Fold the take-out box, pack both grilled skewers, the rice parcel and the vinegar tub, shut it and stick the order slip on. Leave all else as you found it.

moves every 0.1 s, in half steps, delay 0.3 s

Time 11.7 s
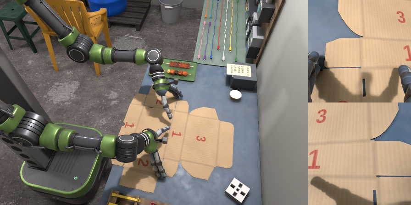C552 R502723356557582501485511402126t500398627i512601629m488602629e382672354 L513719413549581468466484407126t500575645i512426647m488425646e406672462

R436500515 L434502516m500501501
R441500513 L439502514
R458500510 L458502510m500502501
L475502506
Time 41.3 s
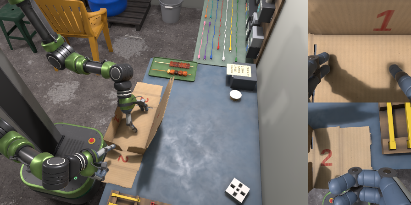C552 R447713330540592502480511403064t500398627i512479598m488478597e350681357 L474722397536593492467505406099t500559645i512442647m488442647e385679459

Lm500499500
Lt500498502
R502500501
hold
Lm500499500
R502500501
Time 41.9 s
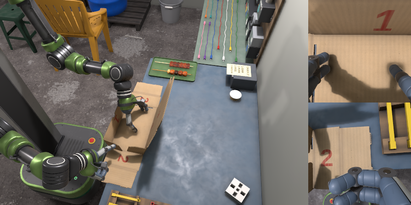C552 R447713331540592502479511403064t500398627i512479598m488478597e349681357 L474722397536593492467504406099t500559645i512442647m488442647e385679459

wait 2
R502500501
R502496501
R502490501e500488500 L497536507e496488498
R502480501e500478500 Le496478500
R502472501e500468500 Le496470500
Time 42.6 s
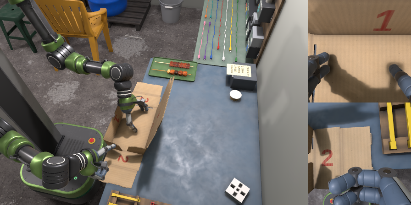C552 R447713331540592502479511403064t500398627i512479598m488478597e349681357 L474722397536593491467504406099t500559646i512442647m488442646e385679459

R500468500e500464500 Le496466500
R503462499e500460500 Lm500498500e496460498
R503458499e500454500 Lt500499501e498454499
R503452499e500450500 Le499450497
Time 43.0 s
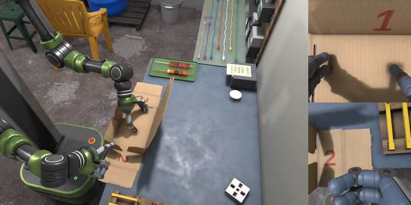C552 R447709331540592502479511403064t500398627i512479598m488478597e349679357 L474722397536593491467504406099t500559646i512442647m488442646e385676459

R502450501e500448500 Le501448498
R502448501e500448500 Le502446496
R502448501e500448500 Le504446495
R503450499e500448500 Le505446494
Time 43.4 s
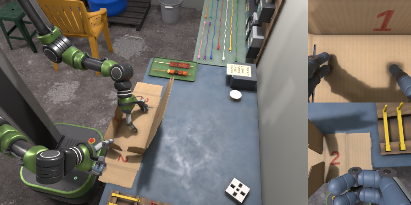C552 R447702331540592502479511403064t500398627i512479598m488478597e349671357 L474722397536593491467504406099t500559646i512442647m488442646e385669459

R503452499e500448500 Le508446493
R503456499e500450500 Le508448493
R503460499e500456500 Lm500498501e510452493
R503466499e500462500 L497534507e508460493
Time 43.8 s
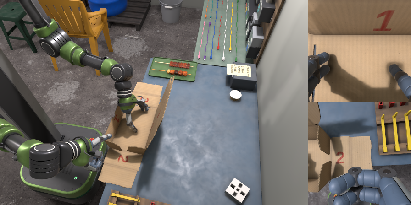C552 R447692331540592502479511403064t500398627i512479598m488478597e349662357 L474722397536593491467504406100t500559646i512442647m488442646e385660459

R503472499e500470500 Lm500499501e508468493
R503478499e500478500
R503486499e500486500 Lt500499500
hold
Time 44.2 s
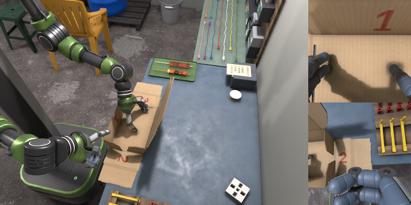C552 R447685331540592502479511403064t500398627i512479598m488478597e349654357 L474722397536593491467504406100t500559646i512442647m488442647e386652458

hold
hold
R512506518497498501500t500502502i500503510m500503510 L496518509t500496501i500501500m500500501
R519512537t500511508i500549546m500549547 L496502509t500488501i500510500m500509500
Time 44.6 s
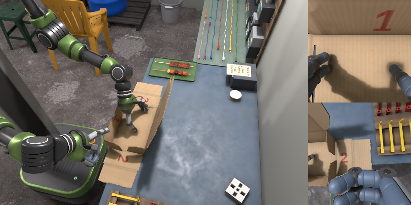C552 R447683331540592502479511403064t500398627i512479598m488478597e349651357 L474722397536593492467504406100t500559645i512442647m488442647e387649458

R530520561495498502500t500513509i500571547m500571548 L492482512t500486501i500512500m500511500
R535526579494496504500t500511507 L489462519504500500500i500512500
R535528592492496503500t500509506 L482440536501500498500t500488500i500512500m500511500
R535530599492496503500t500513508 L474428554497498497500t500491500i500510500m500511500
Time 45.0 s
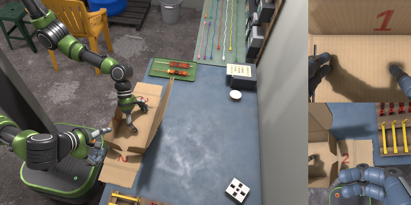C552 R449685334539592501480510403075t500403632i512495627m488494627e349652357 L474721397535593493467505406093t500557645i512447647m488445647e387649458

R537530600492496503500t500511507 L466424566496498498500t500495500i500505500m500510500
R541532599494496504500t500511506 L466426570495498498500t500496500i500504500m500505500
R544532598494496504500t500510503 L466438577494498499500t500494499i500505499m500504499
R544534598492496503500t500509502 L462452584492498499500t500482497i500514498m500512498
